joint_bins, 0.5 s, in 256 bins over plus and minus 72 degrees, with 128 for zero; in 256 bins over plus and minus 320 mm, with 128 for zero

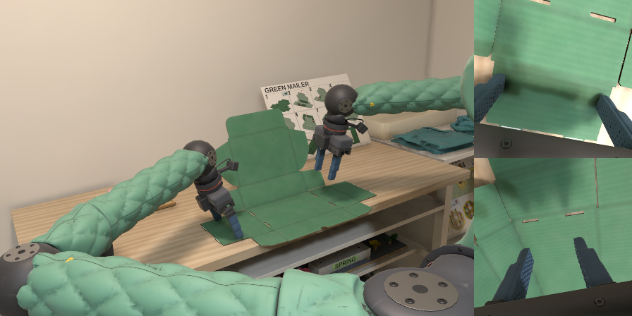R joints 108 51 -99 114 -85 80 -26, 732 -191 99, 18 11 -98, -98 3 -17, 50. L joints 89 46 -85 107 99 -78 -31, 755 121 17, -1 -31 -95, -100 3 0, 110. Torso joints 465. Base. Camera -189 614 566, 82 -46 -33, -51 -86 -5

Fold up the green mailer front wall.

130 110 123 146 109 130 165 115 128 128 128 128 128 128 128 255 128 128 128 128
